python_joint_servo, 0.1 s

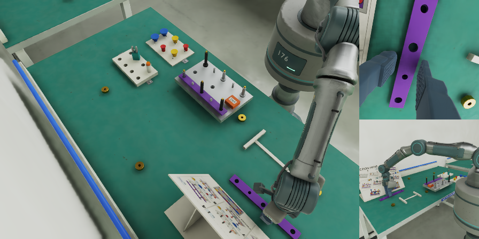R joints -30 76 47 4 65 -68, 635 364 842, -16 -1 -99, -98 -9 16, 37. Torso joints 281. Base. Camera 966 352 1652, -31 -45 -84, -79 61 -3
arm.servo_j([-0.518, 1.331, 0.825, 0.076, 1.128, -1.184])
arm.gripper.move(0.037)
torso.move(0.281)
base.move(0.000, 0.000, 0.000)

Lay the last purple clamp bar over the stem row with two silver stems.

arm.servo_j([-0.517, 1.352, 0.807, 0.076, 1.122, -1.186])
